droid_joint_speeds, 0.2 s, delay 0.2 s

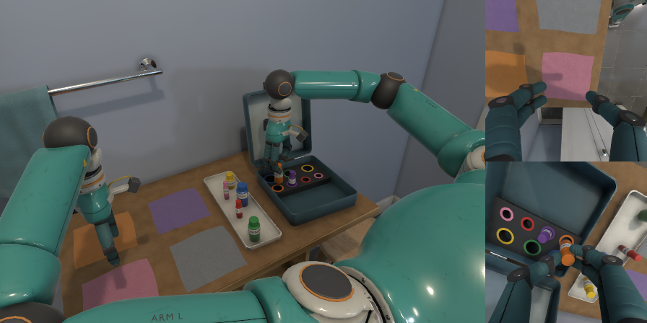R joints 131 50 -72 92 103 -99 -35, 527 -51 104, 0 0 -100, -30 95 0, 10, tips 0 -14 145, 12 13 146, -12 13 147. L joints 117 104 -64 101 -73 104 -157, 472 419 140, 0 1 -100, -99 11 0, 59, tips 0 39 145, 12 -38 147, -12 -38 146. Torso joints 270. Camera -40 427 593, 71 -45 -54, -56 -83 -5

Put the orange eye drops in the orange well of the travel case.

[-0.01, 0.00, 0.00, 0.01, -0.01, 0.01, 0.01, 1.00, 0.000, 0.000, 0.000, 0.000, 0.000, 0.000, 0.000, 0.000, 0.000, 0.00, 0.00, 0.00, 0.00, 0.00, 0.00, 0.00, 0.53, 0.000, 0.000, 0.000, 0.000, 0.000, 0.000, 0.000, 0.000, 0.000, 0.000]
